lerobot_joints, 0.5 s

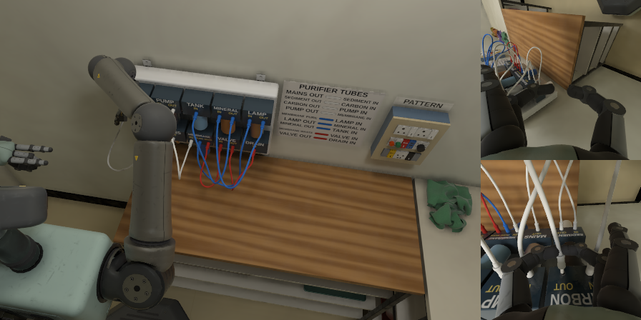R joints 129 0 -126 70 -68 44 66, 621 -20 370, 8 0 -100, -3 100 0, 0, tips 0 -11 128, 23 79 145, 0 7 130, -23 79 145. L joints 138 93 -124 127 -65 35 52, 407 269 321, 14 -70 -71, 0 71 -70, 18, tips 0 18 129, 23 -101 131, 0 -17 131, -23 -102 130. Torso joints 773. Base. Camera -133 -471 1329, 56 8 -83, 16 -99 2
{"right_j1.pos": 129.0, "right_j2.pos": -0.3, "right_j3.pos": -126.1, "right_j4.pos": 69.8, "right_j5.pos": -67.8, "right_j6.pos": 44.2, "right_j7.pos": 66.5, "right_grip.pos": 0, "right_thumb_x.pos": 0.0, "right_thumb_y.pos": -11.1, "right_thumb_z.pos": 127.7, "right_index_x.pos": 23.0, "right_index_y.pos": 79.4, "right_index_z.pos": 145.0, "right_middle_x.pos": 0.0, "right_middle_y.pos": 7.1, "right_middle_z.pos": 129.6, "right_ring_x.pos": -23.0, "right_ring_y.pos": 79.5, "right_ring_z.pos": 145.0, "left_j1.pos": 138.3, "left_j2.pos": 93.1, "left_j3.pos": -123.9, "left_j4.pos": 127.4, "left_j5.pos": -64.8, "left_j6.pos": 35.1, "left_j7.pos": 52.0, "left_grip.pos": 14, "left_thumb_x.pos": 0.0, "left_thumb_y.pos": 18.4, "left_thumb_z.pos": 128.7, "left_index_x.pos": 23.0, "left_index_y.pos": -101.0, "left_index_z.pos": 130.7, "left_middle_x.pos": 0.0, "left_middle_y.pos": -17.0, "left_middle_z.pos": 130.8, "left_ring_x.pos": -23.0, "left_ring_y.pos": -101.9, "left_ring_z.pos": 129.9, "t1.pos": 773.5, "forward.pos": 0.0, "left.pos": 0.0, "turn_left.pos": 0.0}

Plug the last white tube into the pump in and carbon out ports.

{"right_j1.pos": 128.2, "right_j2.pos": -3.8, "right_j3.pos": -129.6, "right_j4.pos": 63.5, "right_j5.pos": -67.3, "right_j6.pos": 48.0, "right_j7.pos": 61.4, "right_grip.pos": 0, "right_thumb_x.pos": 0.0, "right_thumb_y.pos": 7.6, "right_thumb_z.pos": 113.9, "right_index_x.pos": 23.0, "right_index_y.pos": 79.3, "right_index_z.pos": 145.1, "right_middle_x.pos": 0.0, "right_middle_y.pos": -22.1, "right_middle_z.pos": 104.6, "right_ring_x.pos": -23.0, "right_ring_y.pos": 79.4, "right_ring_z.pos": 145.0, "left_j1.pos": 137.9, "left_j2.pos": 92.4, "left_j3.pos": -124.3, "left_j4.pos": 126.6, "left_j5.pos": -64.0, "left_j6.pos": 35.2, "left_j7.pos": 51.9, "left_grip.pos": 14, "left_thumb_x.pos": 0.0, "left_thumb_y.pos": 18.7, "left_thumb_z.pos": 128.8, "left_index_x.pos": 23.0, "left_index_y.pos": -103.2, "left_index_z.pos": 128.5, "left_middle_x.pos": 0.0, "left_middle_y.pos": -16.6, "left_middle_z.pos": 130.7, "left_ring_x.pos": -23.0, "left_ring_y.pos": -102.2, "left_ring_z.pos": 129.7, "t1.pos": 773.5, "forward.pos": -0.4, "left.pos": -0.1, "turn_left.pos": 0.0}
